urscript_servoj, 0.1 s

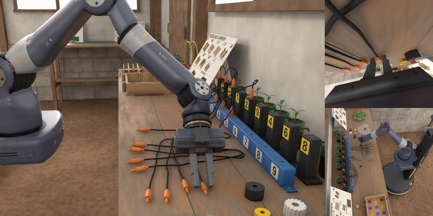R joints 20 60 70 -59 52 -67, 555 -341 16, -4 -71 -71, 100 -6 0, 21. Torso joints 484. Base. Camera 391 -924 373, 12 95 -30, 99 -12 0
servoj([0.3489, 1.0531, 1.2271, -1.0304, 0.9118, -1.1753])
rq_move(206)
set_torso([0.484])
set_base([0.000, 0.000, 0.0000])

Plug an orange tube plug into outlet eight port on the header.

servoj([0.3489, 1.0577, 1.2269, -1.0327, 0.9103, -1.1716])
rq_move(255)
set_base([0.000, 0.000, 0.0002])
